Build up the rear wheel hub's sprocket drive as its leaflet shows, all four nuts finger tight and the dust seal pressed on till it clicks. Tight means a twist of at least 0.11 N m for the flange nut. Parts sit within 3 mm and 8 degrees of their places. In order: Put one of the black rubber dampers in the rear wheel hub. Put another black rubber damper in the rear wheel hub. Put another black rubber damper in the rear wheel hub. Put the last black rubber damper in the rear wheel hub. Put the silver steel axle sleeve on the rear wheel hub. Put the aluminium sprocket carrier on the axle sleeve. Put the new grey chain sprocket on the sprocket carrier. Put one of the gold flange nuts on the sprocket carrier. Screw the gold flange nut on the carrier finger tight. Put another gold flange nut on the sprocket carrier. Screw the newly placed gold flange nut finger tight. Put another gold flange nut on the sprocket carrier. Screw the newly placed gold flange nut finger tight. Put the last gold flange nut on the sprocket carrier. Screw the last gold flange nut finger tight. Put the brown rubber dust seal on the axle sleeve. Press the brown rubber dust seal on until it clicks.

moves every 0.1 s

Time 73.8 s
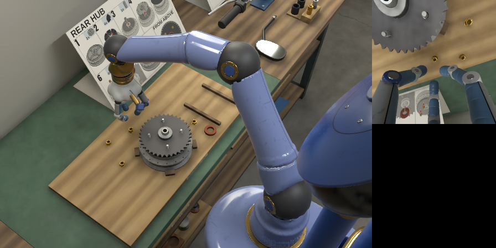C554 R457764453501600499400501495025t500477646i517510647m484510646e527676419

R498539501t500502500i499499500m501499500
R500531500t500503499i497498499m503498499
R500520499501500500500t500511496i489494494m510494494
R500510499t500500501i503502501m496502501
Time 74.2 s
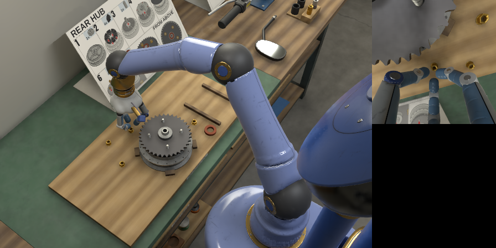C554 R456776453501600500400501494006t500485644i508505643m492504642e524680422

R500504500t500500501i501500500m499500500
Rt500496503i509505504m491505504
hold
hold
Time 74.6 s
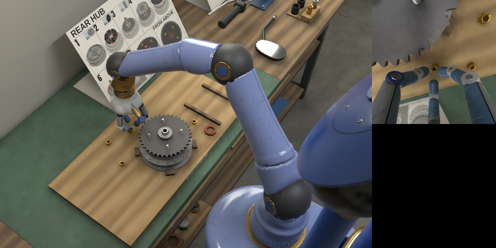C554 R456777453501600500400501494019t500482646i515509646m485508646e524681422

R500504500
R500509501
R500511501
R500511501e500506506
